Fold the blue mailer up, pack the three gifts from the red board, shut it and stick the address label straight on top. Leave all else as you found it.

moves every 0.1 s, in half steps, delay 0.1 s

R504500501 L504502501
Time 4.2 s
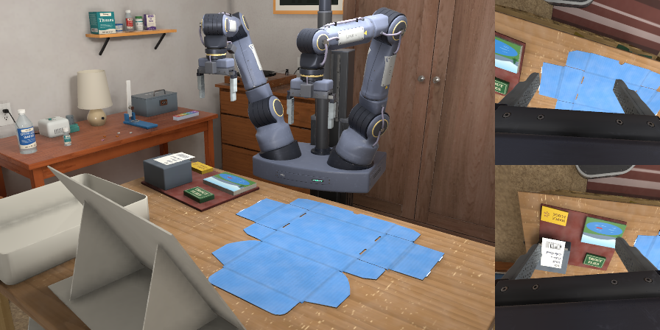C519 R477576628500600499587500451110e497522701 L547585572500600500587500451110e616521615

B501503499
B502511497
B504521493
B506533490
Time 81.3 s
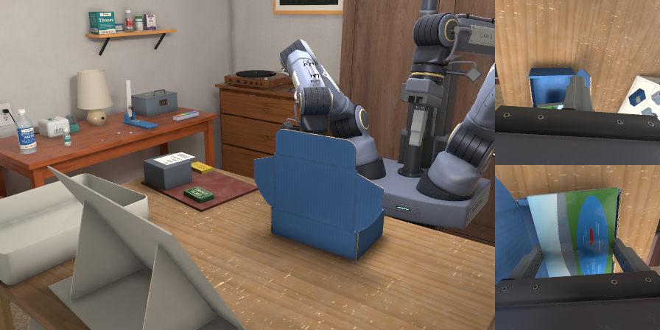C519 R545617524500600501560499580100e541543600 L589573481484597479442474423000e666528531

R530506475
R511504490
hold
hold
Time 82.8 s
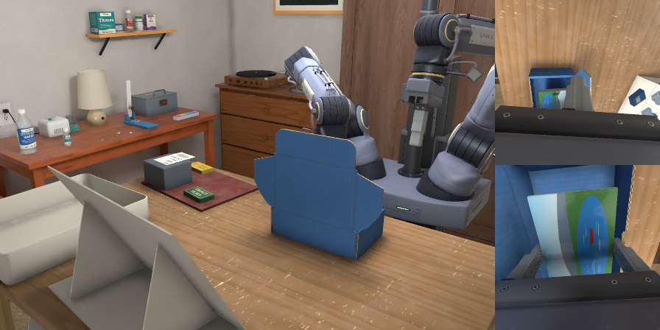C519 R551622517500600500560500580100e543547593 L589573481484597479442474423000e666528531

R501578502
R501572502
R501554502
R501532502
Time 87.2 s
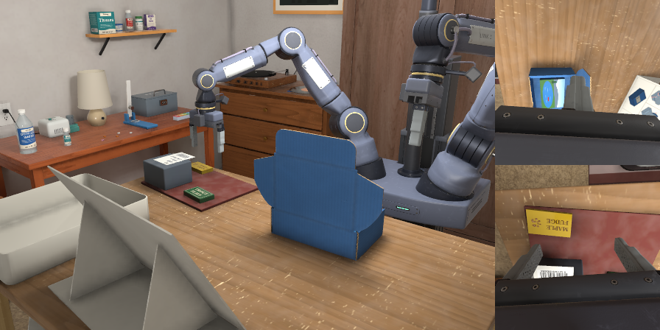C519 R466618627500600500577500436108e538535649 L589573482484597479442474423000e666528531

R461560553500524500500
R479566532500514500500
R493554511
R503530501501500502500
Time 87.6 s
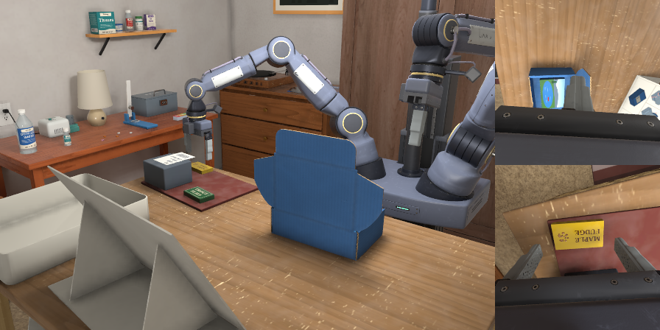C519 R458629637501600499567499426108e530542650 L589573482485597479442474423000e666528531

hold
hold
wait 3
R503500497
R505500496
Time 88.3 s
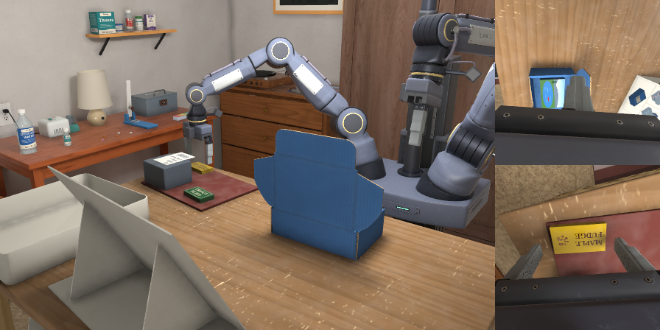C519 R459632637500600500567500426108e529543650 L589573482485597479442474423000e666528531

hold
hold
hold
R503510501
R503520501500502500500
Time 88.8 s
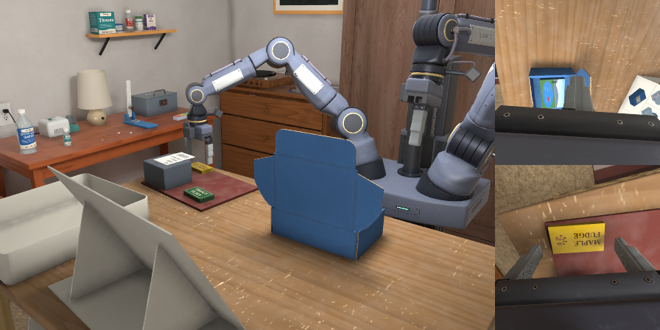C519 R459632636500600500567500426108e530543650 L589573482485597479442474423000e666528531

R503532501
R501536502500502500500
R503530501
R503522501
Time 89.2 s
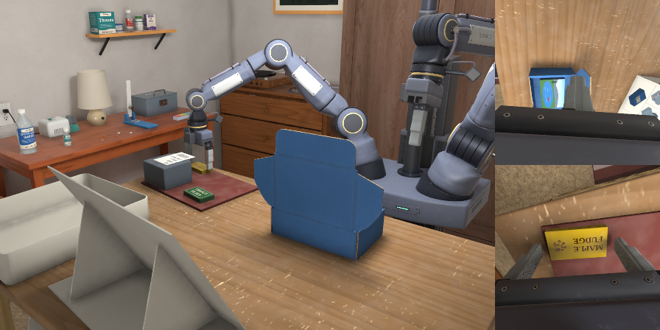C519 R459637636500600500566500425108e528545650 L589573482484597479442474423000e666528531

hold
R503504501
hold
hold
R502500499500500500479
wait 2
